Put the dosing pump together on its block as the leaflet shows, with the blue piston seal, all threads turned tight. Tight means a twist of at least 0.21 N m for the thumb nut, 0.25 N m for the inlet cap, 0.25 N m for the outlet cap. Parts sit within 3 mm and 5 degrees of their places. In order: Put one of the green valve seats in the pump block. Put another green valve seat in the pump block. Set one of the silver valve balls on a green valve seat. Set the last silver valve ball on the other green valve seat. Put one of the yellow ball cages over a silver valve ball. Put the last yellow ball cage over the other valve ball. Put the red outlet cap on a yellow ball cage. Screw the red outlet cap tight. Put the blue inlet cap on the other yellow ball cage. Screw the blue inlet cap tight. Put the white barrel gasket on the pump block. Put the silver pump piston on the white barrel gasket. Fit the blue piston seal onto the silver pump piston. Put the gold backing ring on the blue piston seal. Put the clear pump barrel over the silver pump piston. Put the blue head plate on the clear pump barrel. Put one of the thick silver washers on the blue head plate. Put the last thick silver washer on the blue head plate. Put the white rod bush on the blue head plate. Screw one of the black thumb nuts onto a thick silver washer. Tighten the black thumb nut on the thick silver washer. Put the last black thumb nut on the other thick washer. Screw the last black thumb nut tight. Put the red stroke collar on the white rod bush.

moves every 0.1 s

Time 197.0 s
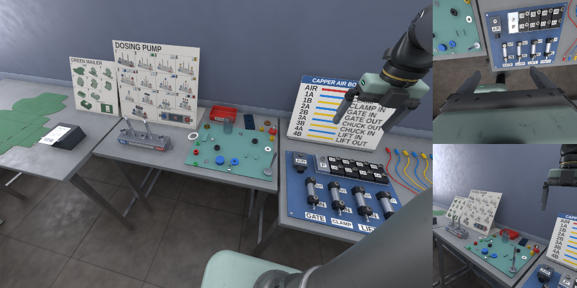C548 R595576337500600500597500475110e549518259

hold
R500497500
R500491500e500491500
R500483500e500482500
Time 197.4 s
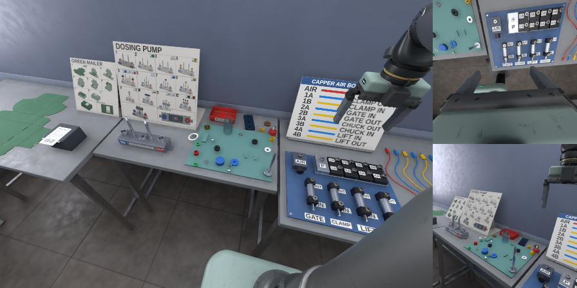C548 R595575337500600500597500475110e549518259

R500477500e500478500
R500474500e500479500
R500477500e500480500
R500481500e500480500
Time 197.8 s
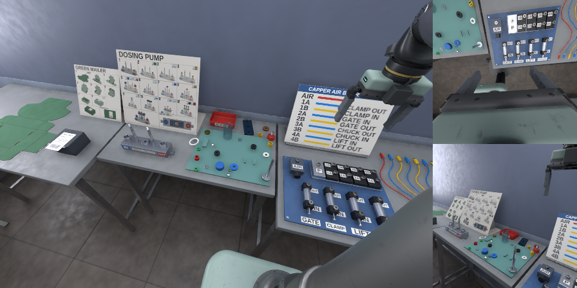C548 R595574337500600500597500475110e549519259

R500483500e500480500
R500488500e500481500
hold
hold
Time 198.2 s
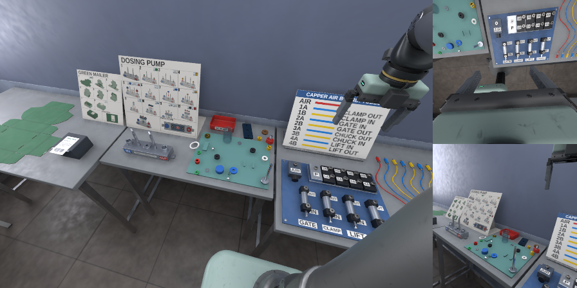C548 R595576337500600500597500475110e549518259

hold
hold
hold
B500500502
B500501509
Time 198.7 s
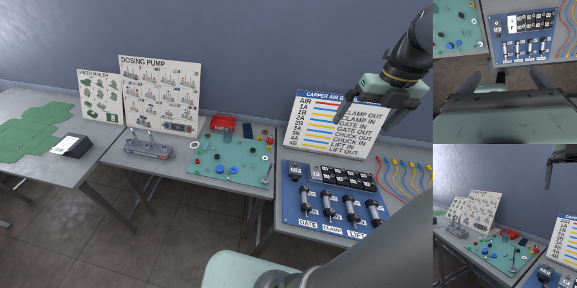C548 R595576337500600500597500475110e549518259

B500504521
B500506534
B500507546
B500509555
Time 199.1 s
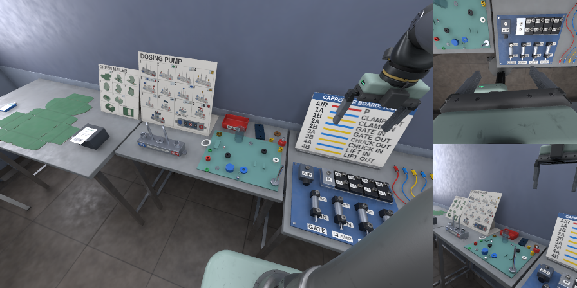C548 R595576337500600500597500475110e549518259

B501510563
B502511568
B502512572
B503512574
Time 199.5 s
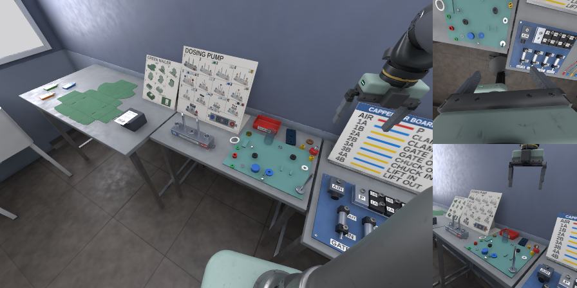C548 R595576337500600500597500475110e549518259

B504512574
B504511571
B504510566
B504508559
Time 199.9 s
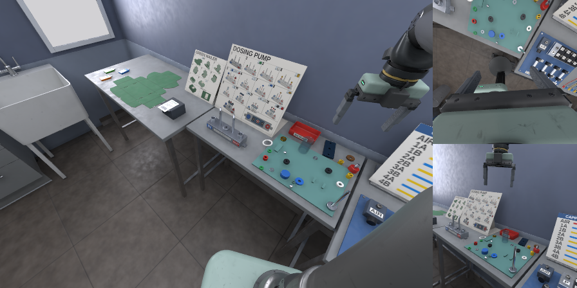C548 R595576337500600500597500475110e549518259

B504507550
B503506540
B503504528
B502501516
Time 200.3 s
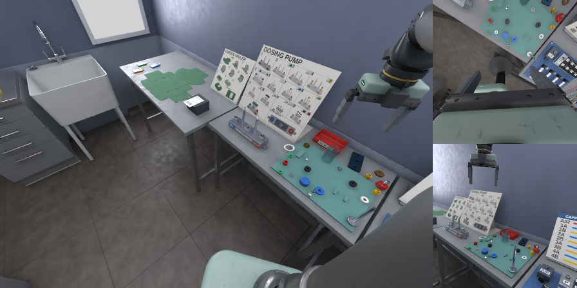C548 R595576337500600500597500475110e549518259

hold
hold
hold
hold
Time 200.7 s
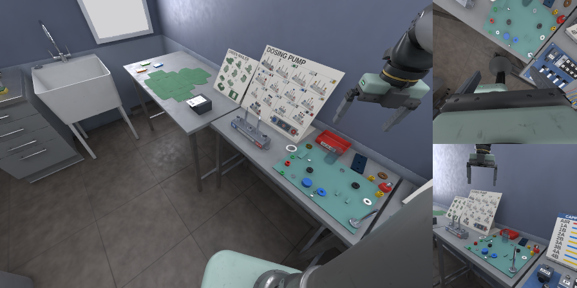C548 R595576337500600500597500475110e549518259

hold
R502496503
R506493508500501500500
R514500519500505500500
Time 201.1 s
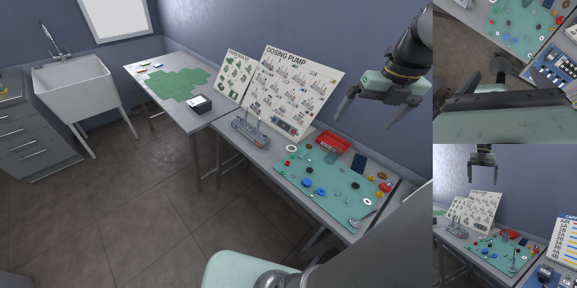C548 R596574339500600500597500474110e550518261

R522511530500509500500
R526521536500513500500
R527526537500517500460
R527529536501519500460
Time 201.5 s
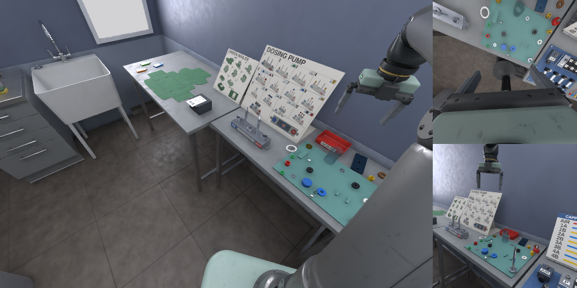C548 R607582353500600500590500456110e560523276

R527532536501519499460
R525533534500518499460
R524535533500518500466
R523537530501516500500
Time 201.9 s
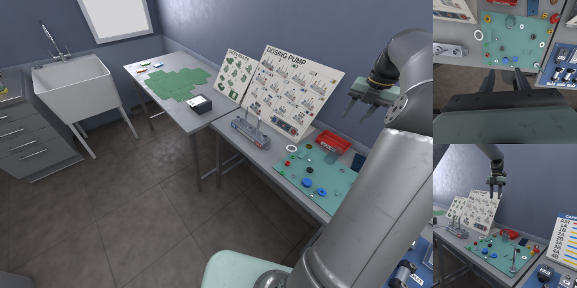C548 R618597369499600499574500432036e570534293

R519536526501513499500
R513530518501508499500
R507523511500503500500
R503512504500501500500
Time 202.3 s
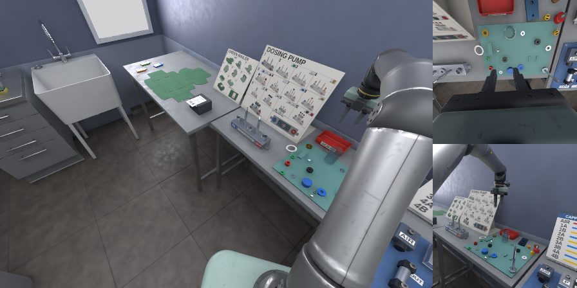C548 R625611377500600500564500423036e575543302

R501504501
hold
R500500500
hold
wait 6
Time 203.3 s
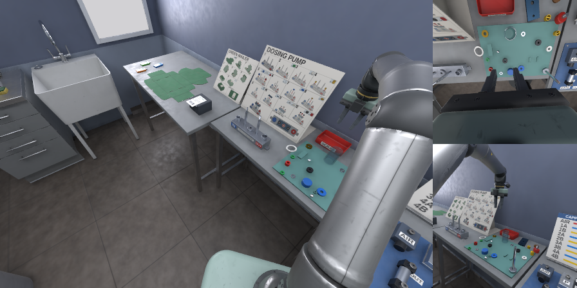C548 R625612377500600500564500423036e575543302

R500493500
R499489501
R493497503
R486512507500499500500
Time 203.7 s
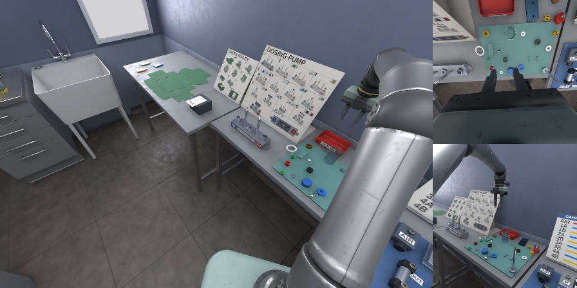C548 R623609378500600500564500423036e574543303

R480529510500497500500
R478541511500496500500
R477548512500496500500
R478549511500495500500
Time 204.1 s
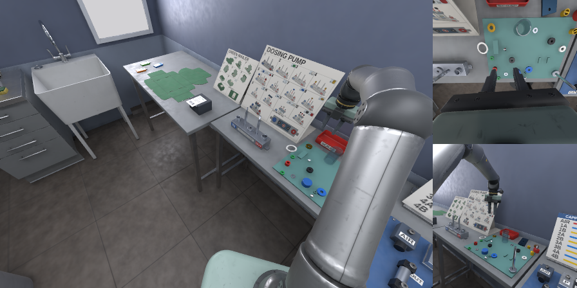C548 R615623382500600500567500426036e572545306

R479550510500495500500
R481550510501495500500
R481550510501495500500
R482551509500495500500
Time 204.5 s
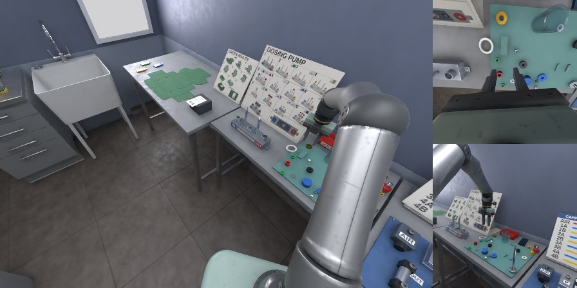C548 R605649387500600500573500432036e571551313

R483551508500496500500
R486548507500497500500
R491537505500498500500
R496526503
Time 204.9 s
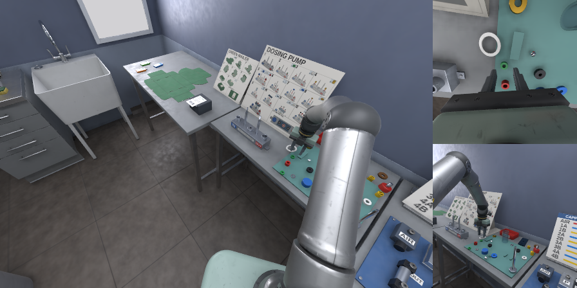C548 R599669390500600499577500436036e570561320

R499514501
R500505500
hold
hold
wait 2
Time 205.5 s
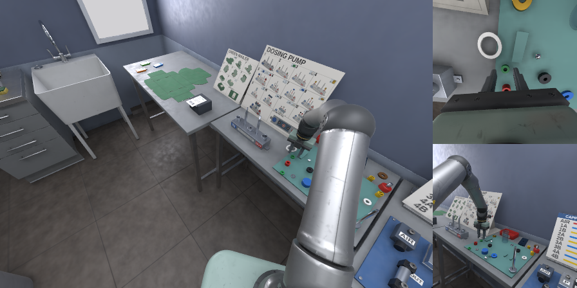C548 R599673391500600500577500436036e571563322

hold
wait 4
R500505499
R500510498
R501511499
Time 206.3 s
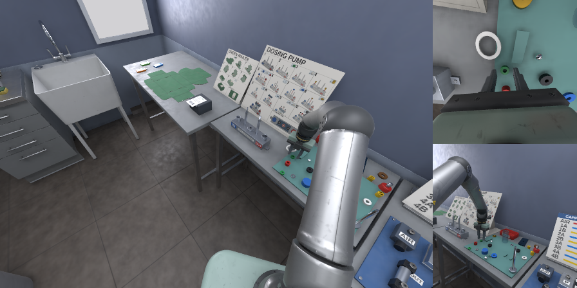C548 R599676390500600500577500436036e571564322

R500508500
R500506500
hold
R500501500
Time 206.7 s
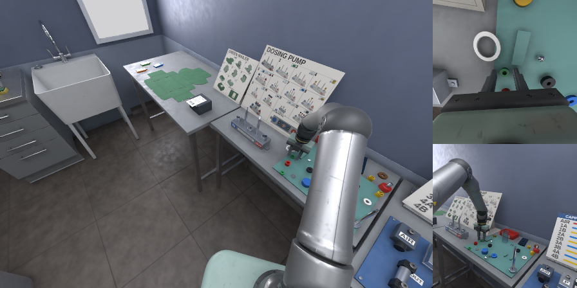C548 R599678390500600500577500436036e571565323

R500500500500500500480
hold
hold
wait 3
R500495500
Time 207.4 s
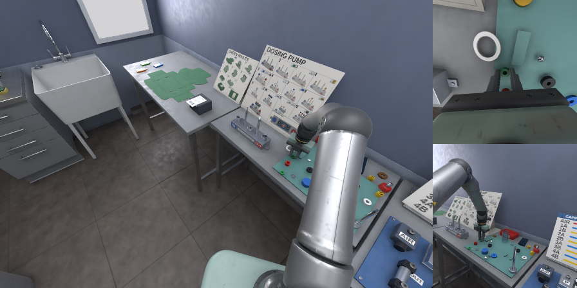C548 R599678390500600500577500436021e571565323

R499488501
R494478504500497500500
R487470509500494500500
R477468515500488500500
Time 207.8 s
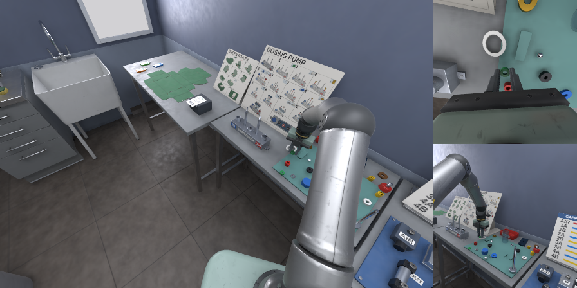C548 R596669392500600500579500439021e569561321

R470470521500482500500
R465474525500479500500
R463478526500478500500
R461483526500478500500
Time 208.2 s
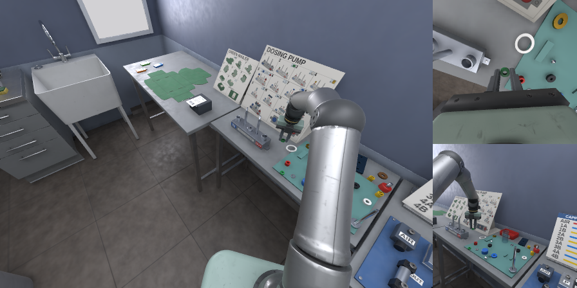C548 R583658401500600500593500462021e563560323

R462487527500480500500
R465493525500484500500
R470502520500489500500
R482510513500495500500
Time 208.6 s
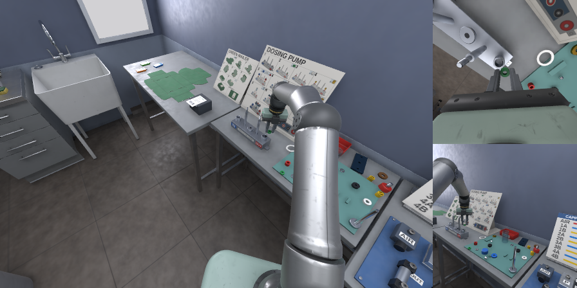C548 R567653412500600500599500489021e557567328

R492515506
R498511501
R500504500
hold
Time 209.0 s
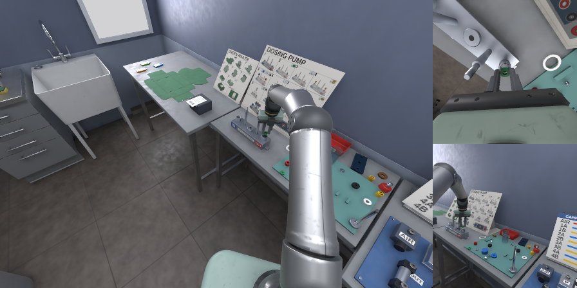C548 R564658415500600500600500492021e556570330

hold
R500500500
hold
R500501500
R499507500
R499512500
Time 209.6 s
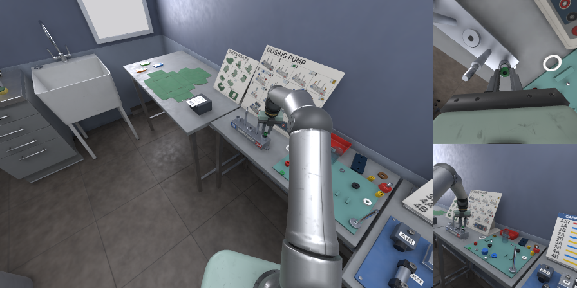C548 R564659415500600500600500492021e556570330

R500511500
R500506499
R500503499
R500502500
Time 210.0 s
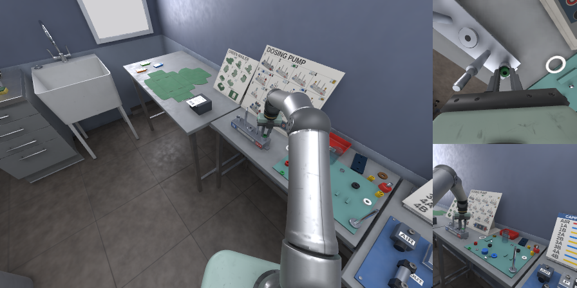C548 R563663415500600500600500492021e556571331

R500502500
hold
R500500500
hold
R500500500500500500510
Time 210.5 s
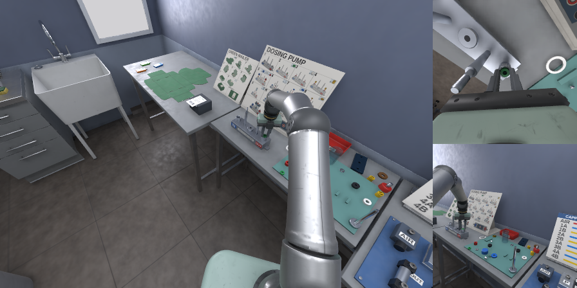C548 R563663415500600500600500492021e556572331

R500500500500500500507
hold
hold
hold
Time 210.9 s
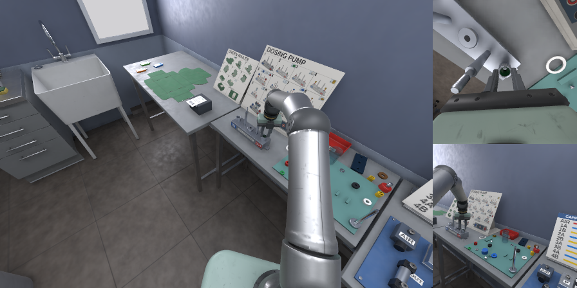C548 R563663415500600500600500492028e556572331

hold
R500494500
R501487498
R504483488498498500500
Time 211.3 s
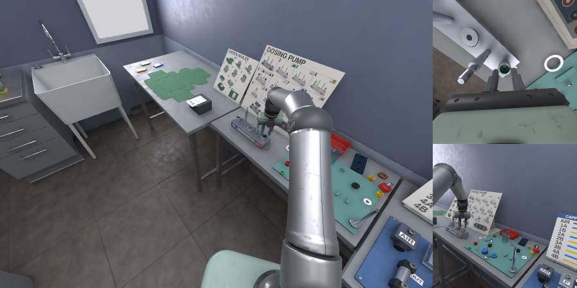C548 R564659414500600499600500492028e556570330

R507483475493495500500
R512488461487490500500
R516495451481486500508
R518502448477484498500
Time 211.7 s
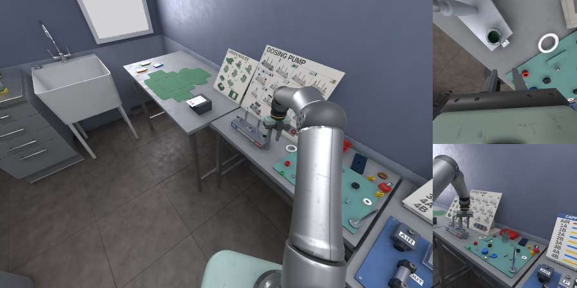C548 R570655396502597477600500509036e558563326

R517506449475483496500
R516511449475483495500
R515515451477484494500
R514520455481486494500
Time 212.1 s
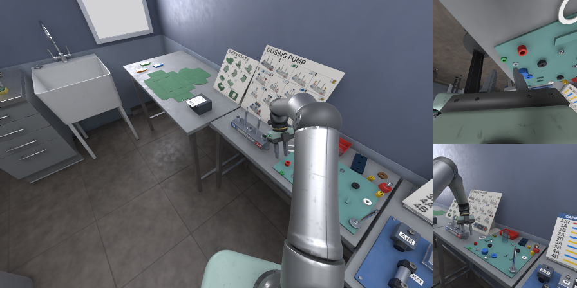C548 R576661374519583448594500534036e557565327

R512524461486489494500e498506504
R508524475492494497500
R503520489497498499500
R501512497
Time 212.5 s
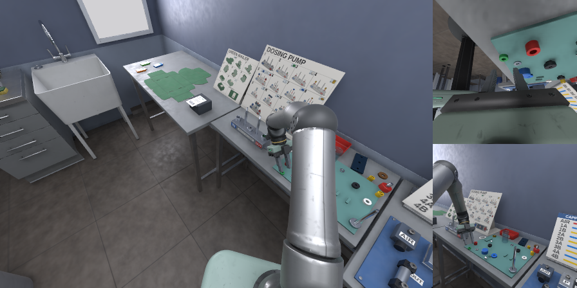C548 R579670364526576441591500541036e557567329

R500505500
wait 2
R500500500
hold
R500501500
R500506500
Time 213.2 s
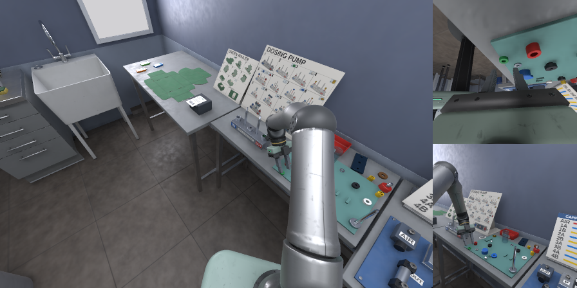C548 R579671364527577441591500541036e557568329

R500511500
R500511500
R499509500
R500506500
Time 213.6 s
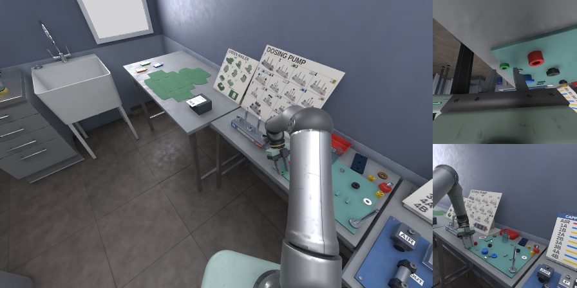C548 R579676364527577441591500541036e557571330

R500504500
hold
hold
R500500500500500500481
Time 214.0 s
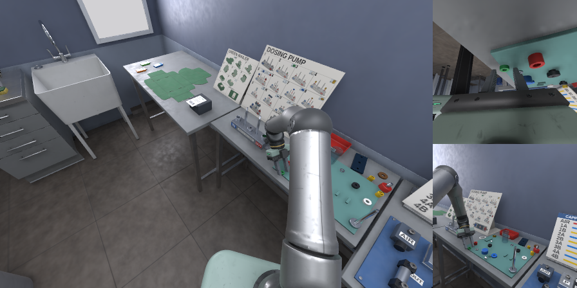C548 R579676364527577441591500541036e557572331

hold
hold
hold
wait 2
R500493500
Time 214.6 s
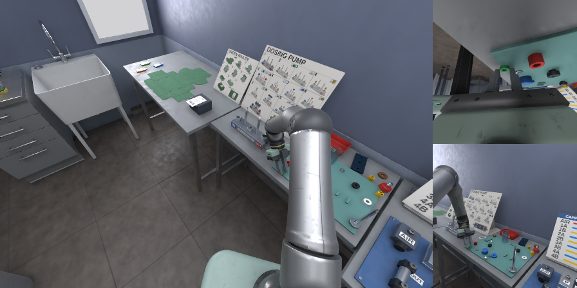C548 R579676364527577441591500541021e557572331

R499486502500499500500
R492480510500495500500
R485478520500490500500
R478480529500482500500
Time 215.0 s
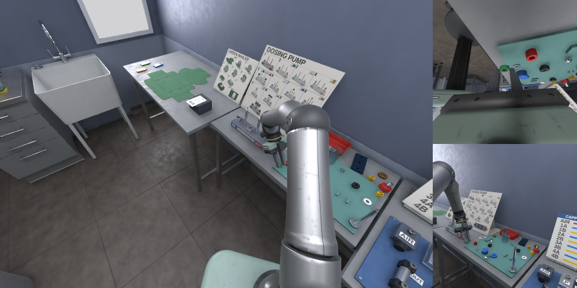C548 R575667370533577445586500551021e554569330

R474484535500476500500
R473488537500473499500
R475490536500472499500
R477492533500471500500
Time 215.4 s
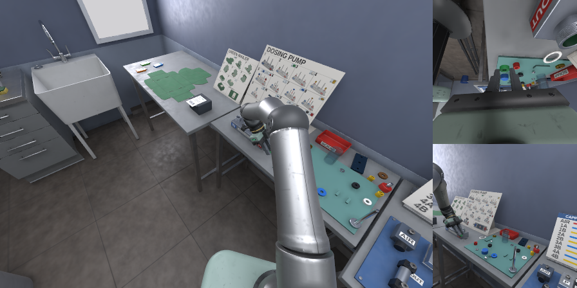C548 R565662385551576460562500579021e542570331

R478493532500471500500
R478493532500472500500
R478494532500472500500
R479495531501472500500
